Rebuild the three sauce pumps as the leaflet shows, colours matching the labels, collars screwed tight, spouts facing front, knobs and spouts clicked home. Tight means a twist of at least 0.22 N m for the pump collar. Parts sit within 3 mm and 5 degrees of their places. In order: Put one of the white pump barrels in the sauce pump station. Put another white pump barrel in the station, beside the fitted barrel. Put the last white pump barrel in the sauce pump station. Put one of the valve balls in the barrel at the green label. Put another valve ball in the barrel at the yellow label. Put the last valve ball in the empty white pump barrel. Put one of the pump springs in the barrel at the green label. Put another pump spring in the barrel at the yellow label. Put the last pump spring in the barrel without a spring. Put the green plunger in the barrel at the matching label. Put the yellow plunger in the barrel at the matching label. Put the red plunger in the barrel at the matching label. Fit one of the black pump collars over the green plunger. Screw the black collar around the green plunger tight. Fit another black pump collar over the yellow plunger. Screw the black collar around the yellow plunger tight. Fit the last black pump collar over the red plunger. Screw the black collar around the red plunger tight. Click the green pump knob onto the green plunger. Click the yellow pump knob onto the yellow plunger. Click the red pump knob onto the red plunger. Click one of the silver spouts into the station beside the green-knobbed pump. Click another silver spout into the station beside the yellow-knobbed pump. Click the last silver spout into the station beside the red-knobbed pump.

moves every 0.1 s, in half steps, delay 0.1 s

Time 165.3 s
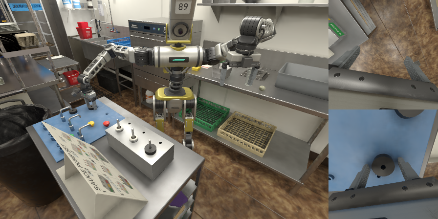C533 R367657498500600500415500553068e404569550 L573570409500600500600500505110e617526465

R500500500500500500460
R500500500500500500490
R500488500500500500490
R502468500500498500490
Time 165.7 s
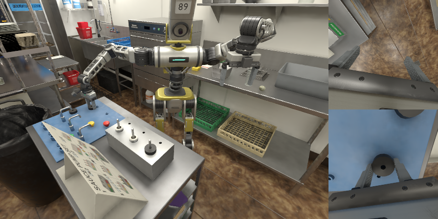C533 R367657498500600500415500553051e404569550 L573570409500600500600500505110e617526465

R509444490500496500500
R521426478500490500500e507478507
R536426459502484500500e502482502
R553440442502476498500
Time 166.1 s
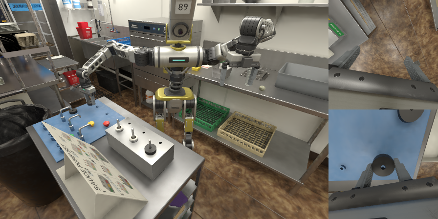C533 R370644495500600500413499549051e405565552 L573570409500600500600500505110e617526465

R563454428500470498500
R568466424500468500500
R570468421500466500500e474502464
R570470421500466498500e470506456
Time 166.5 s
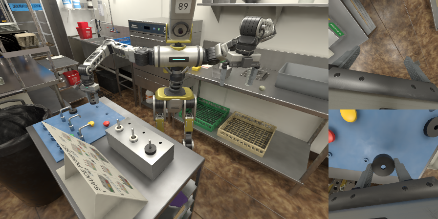C533 R383635480499600501404499529051e402561548 L573570409500600500600500505110e617526465

R570470421500468498500e467508447
R570470423500468500500e467508435
R568470422498466500500
R570472423500466498500
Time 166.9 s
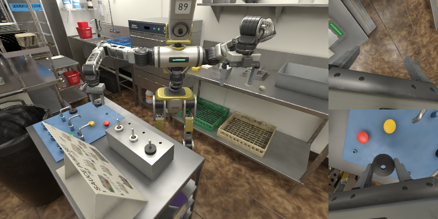C533 R398628463499600501400499504051e396563536 L573570409500600500600500505110e617526465

R570470421500468498500
R570472421500468500500
R570470421500466500500
R570470423500466500500
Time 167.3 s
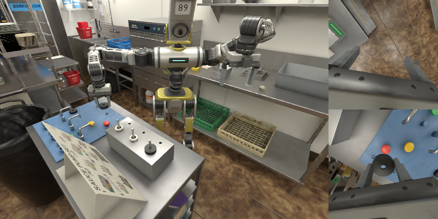C533 R413622446500600501402500479051e390565517 L573570409500600500600500505110e617527465

R570470423500468500500e500506391
R570470421500468498500e510504391
R570472421500468498500e518500391 Le502496502
R570476421498466500500
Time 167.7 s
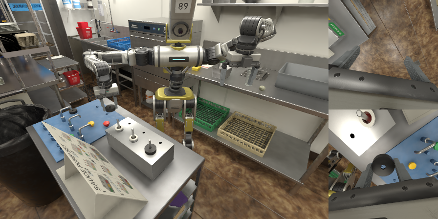C533 R428615430500600501410501456051e389567493 L573570409500600500600500505110e617526465

R570478421498466500500
R572486421500466500500
R571492419500466500500
R571496419498466500500
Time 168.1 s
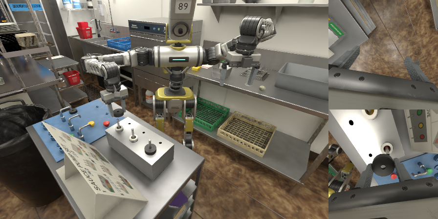C533 R443611413500600501424501435051e397567470 L573570409500600500600500505110e617526465

R570498421498466498500
R567504426498468498500
R554512438498474500500
R537520457500482500500
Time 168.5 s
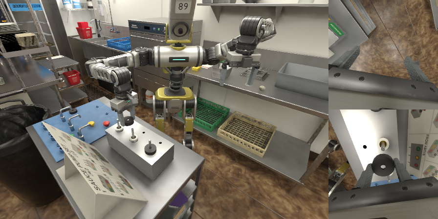C533 R458611396500600501442501419051e410567452 L573570409500600500600500505110e617526465

R520520476500490500500
hold
hold
hold
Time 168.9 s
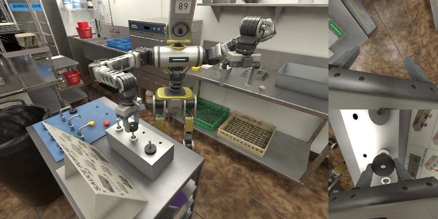C533 R462614392500600501447501415051e416569447 L573570409500600500600500505110e617526465

R498502500
R498506500498500500500
R498516500
R498526500
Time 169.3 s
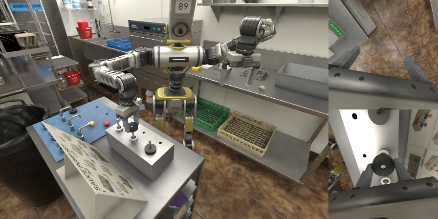C533 R462615392500600500447500415051e416569447 L573570409500600500600500505110e617526465

R498536500
R500542500
R500542500e498510502
R500540500
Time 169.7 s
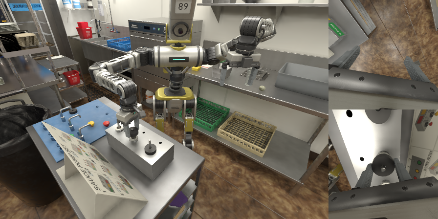C533 R462623392500600500447500415051e416572448 L573570409500600500600500505110e617526465

R500532498
R500524500500504500500
R500512500500520500500
R500504500500540500500
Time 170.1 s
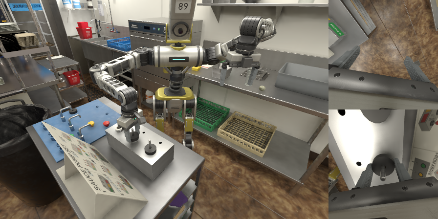C533 R462629392500600500445500416051e416574448 L573570409500600500600500505110e617526465

R500504500500568500500
R500504500500590500500
R500504500500600500500
R500504500500600500500
